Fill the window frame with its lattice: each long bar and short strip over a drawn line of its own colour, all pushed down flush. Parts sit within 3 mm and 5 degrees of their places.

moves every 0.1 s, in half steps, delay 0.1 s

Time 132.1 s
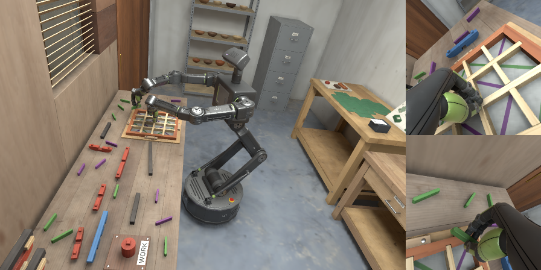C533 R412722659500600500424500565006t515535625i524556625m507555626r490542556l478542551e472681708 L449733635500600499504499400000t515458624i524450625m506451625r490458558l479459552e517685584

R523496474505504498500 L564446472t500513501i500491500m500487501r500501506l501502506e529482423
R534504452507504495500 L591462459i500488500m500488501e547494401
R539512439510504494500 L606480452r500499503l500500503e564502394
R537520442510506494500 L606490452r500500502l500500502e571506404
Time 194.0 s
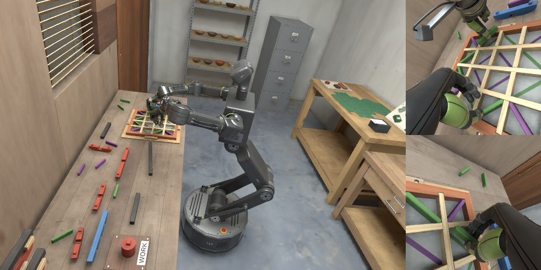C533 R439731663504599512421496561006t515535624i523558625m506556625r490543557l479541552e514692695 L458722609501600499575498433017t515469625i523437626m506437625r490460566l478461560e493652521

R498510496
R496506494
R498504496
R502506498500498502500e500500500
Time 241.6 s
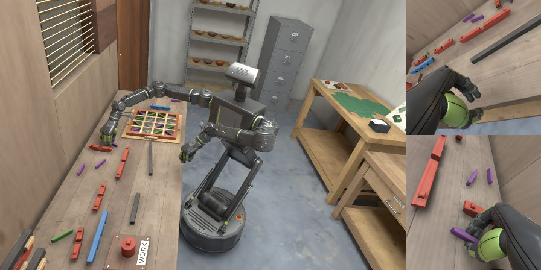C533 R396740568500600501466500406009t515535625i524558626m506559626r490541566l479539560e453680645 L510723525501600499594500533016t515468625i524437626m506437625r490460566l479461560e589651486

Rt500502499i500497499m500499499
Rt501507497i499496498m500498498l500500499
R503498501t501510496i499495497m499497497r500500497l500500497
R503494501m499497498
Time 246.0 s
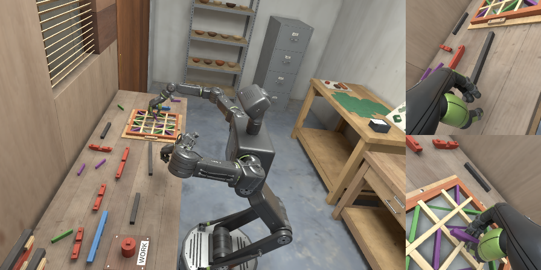C533 R457722636500600500404500474006t515536624i524556626m506558625r490542557l478541552e558674632 L488722518499600499581500442016t515468625i524437626m506437625r490460566l479461560e499651430

B494554422
B494553424
B494551427
B494548432
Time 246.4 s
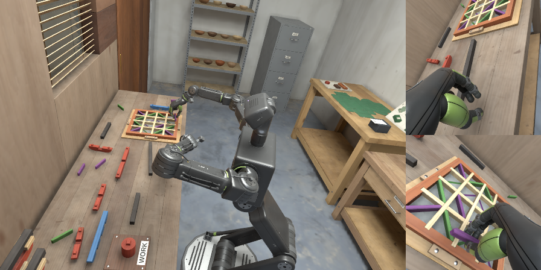C533 R491722639500600500400500496006t515536624i524556626m506558625r490542557l478541552e588674612 L493722517499600499566500425016t515468625i524437626m506437625r490460566l479461560e484651429

B495543439
B495537448
B496529458
B497521469
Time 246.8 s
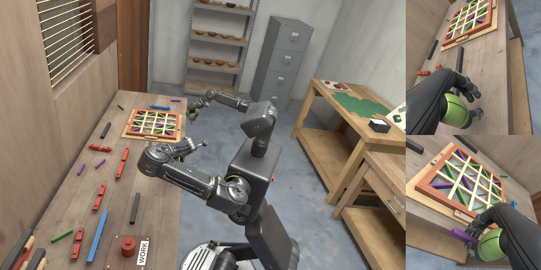C533 R518722635500600500401500515006t515536624i524556626m506558625r490542557l478541552e606674594 L498723515499600499551500414016t515468625i524437626m506437625r490460566l479461560e474651431

Rt503508498i498494498m500496499 B498512482
hold
hold
hold
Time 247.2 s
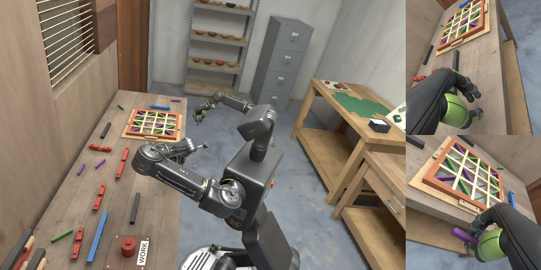C533 R523722634500600500402500519006t515535624i524556626m506557625r490542557l478541552e609674590 L499723515499600499548500412016t515468625i524437626m506437625r490460566l479461560e472651431

hold
hold
hold
hold
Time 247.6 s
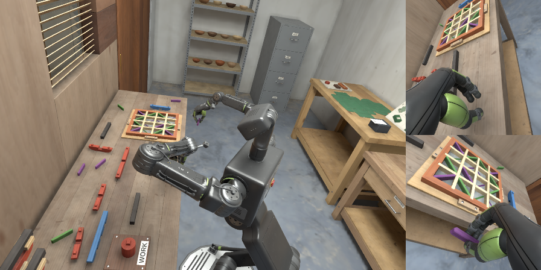C533 R523722635500600500402500518006t515535624i523556626m506557625r490542557l478541552e609674590 L499723515499600499548500412016t515468625i524437626m506437625r490460566l479461560e472651431

hold
L470498467499498503500t500502500i500499500m500499500
L439498435499494503500t500503500i500498500m500498500
L417498414499494503500e492502392
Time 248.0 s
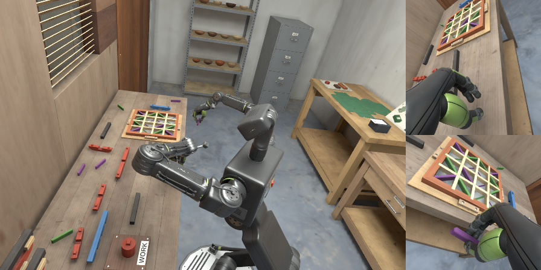C533 R523722635500600500402500518006t515535624i523556626m506557625r490542557l478541552e609674590 L494723511498600498549500413018t514469625i524437626m506437625r490460566l479461560e471652422

L412500408497494503500
Rt501508498i499495498m500498499 L412500408498492505500
L410500408498492505500
L410498408497492503500e524514394
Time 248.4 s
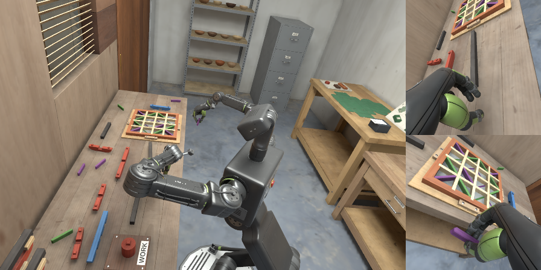C533 R523722634500600500402500518006t515535624i523556625m506557625r490542557l478541552e609674590 L473723489495600497554500416021t514471625i524435626m506435625r490460566l479461560e472655397

L410498408495492504500e529512407
L410498408496492506500e531518417
L409500406498492505500e534524422
L409500407497492503500
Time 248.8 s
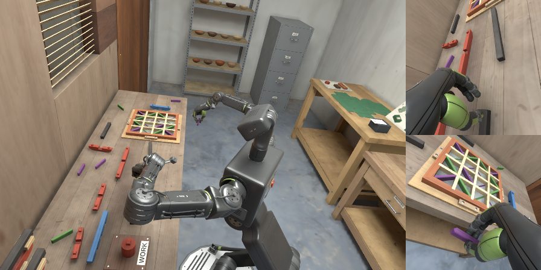C533 R523722635500600500402500518006t515535624i523556625m506557625r490542557l478541552e609674590 L456723471493600495559500419021t514471625i524435626m506435625r490460566l479461560e479659377

L407500407497494503500
L410498408495494504500
L410500408496492506500
L410500408496492506500
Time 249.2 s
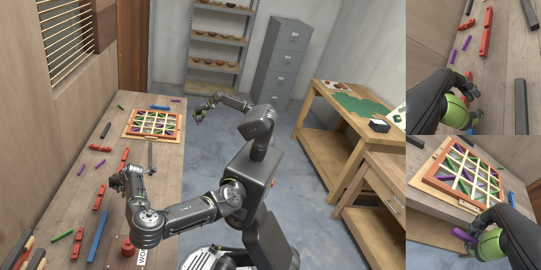C533 R523722634500600500402500518006t515535624i523556625m506557625r490542557l478541552e609674590 L433723449490599492563500423021t514471625i524435626m506435625r490460566l479461560e486664366

L410498408497492503500
L410498408497492503500
L410500408496492506500
L410500408496494506500
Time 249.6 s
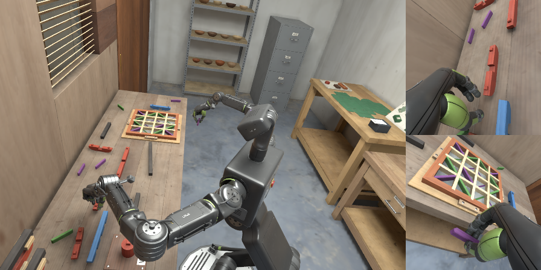C533 R523722634500600500402500518006t515535624i523556625m506557625r490542557l478541552e609674590 L413724429489599489568500427021t514471625i524435626m506435625r490460566l479461560e488668363

L411498410495494504500
L412500414495492504500
L417502419497492503500e476498530
L430508430497494503500e477498532
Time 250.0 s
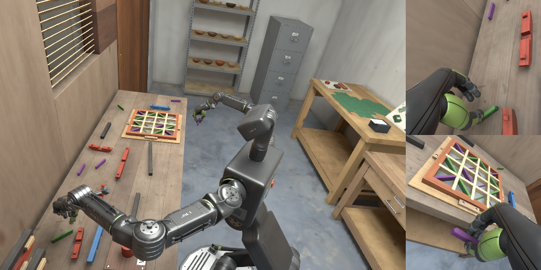C533 R523722634500600500402500518006t515535624i523556625m506557625r490542557l478541552e609674590 L397724412487598486571499430021t514471625i524435626m506435625r490460566l479461560e484668367

L448512446498496505500
L473510468
hold
hold
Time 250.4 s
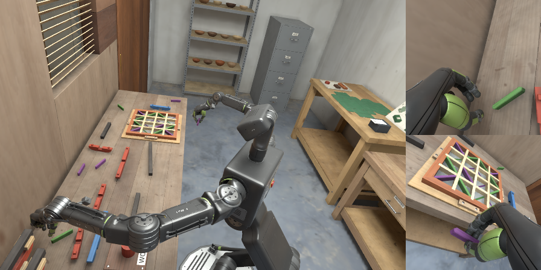C533 R523722634500600500402500518006t515535624i523556625m506557625r490542557l478541552e609674590 L387726402486598485573500432021t514471625i524435626m506435625r490460566l479461560e481669371

hold
L520502515
L535510531
L538524532
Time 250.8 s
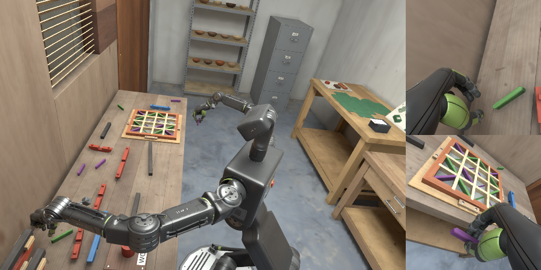C533 R523722634500600500402500518006t515535624i523556625m506557625r490542557l478541552e609674590 L389727405486598485573500432021t514471625i524435626m506435625r490460566l479461560e483669368

L531538526500498500500
L519546514
L509544505
L504536500
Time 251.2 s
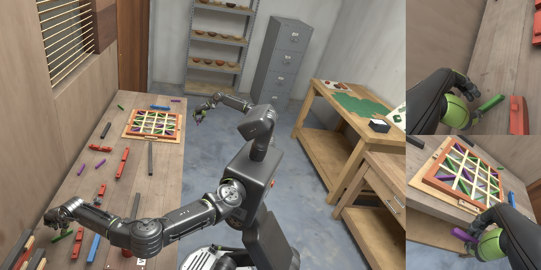C533 R523722634500600500402500518006t515535624i523556625m506557625r490542557l478541552e609674590 L395735409486598485574500432021t514471625i524435626m506435625r490460566l479461560e484671367

L502526499t501493500i500507500m500505500
L502516499
L502506499t500494500i500508499m500505500
Lt500494500i500508499m500505500
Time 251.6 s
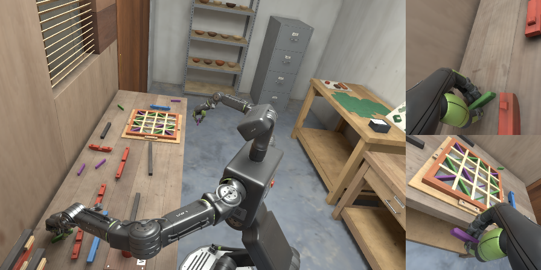C533 R523722634500600500402500518006t515535624i523556625m506557625r490542557l478541552e609674590 L395741409486598485574500432010t515466625i524441626m506439625r490460566l479461560e483673368

Lt500498500i500502500m500505500
Lt500499499m500506499
Lt500494498i499504499m500501499
Lt501488497i499506498m500502498r500500498l500499498
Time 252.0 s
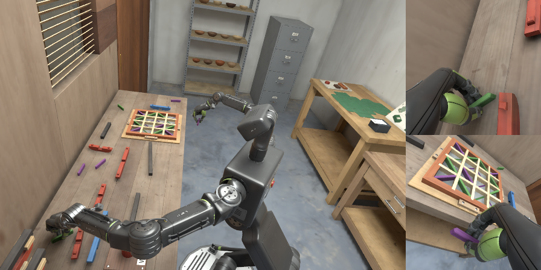C533 R523722634500600500402500518006t515536624i523556625m506557625r490542557l478541552e609674590 L395741409486598485574500432007t515466625i524444626m507444626r490460566l479461560e483673368

Lt501488497r500500497l501500497
R491496480500504500500 Lt501490497m499503498l501500497
R475498448500510500500 L502494499i498506498m499504498r500500497l501499497
R459498420500514500500t501508498i500496499m500496498 L502484499r500500497l501500497
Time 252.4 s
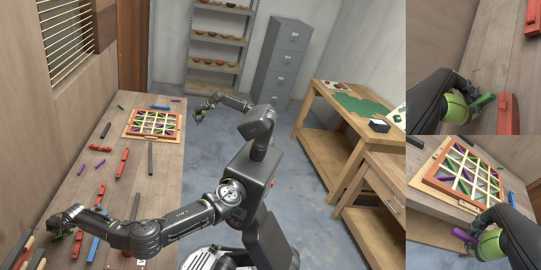C533 R521722631501600500402500521006t515535624i523556625m506557625r490542557l478541552e610674590 L395741409486598485574500432006t515464625i525444626m506442625r490460563l479461557e483673368

R451498403500518500500 L500466500
R446498395500520500500 L500450500r500500497l500500498e502480499
R445498393500520500500 L502438499
R445498393500520500500e455482502 L502434499
